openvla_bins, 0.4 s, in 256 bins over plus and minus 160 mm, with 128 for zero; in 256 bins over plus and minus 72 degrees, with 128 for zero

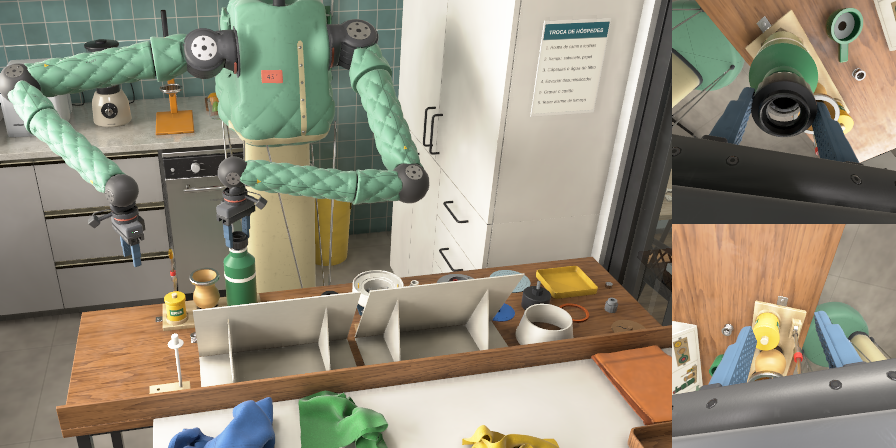R -575 93 2011, 0 88 48, -60 -39 70, 60. L -284 42 2062, -2 88 47, -60 37 -71, 59. Base. Camera 2081, 1 -88 -48

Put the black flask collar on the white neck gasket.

128 128 128 128 128 128 140 128 130 128 128 128 128 112 128 128 128
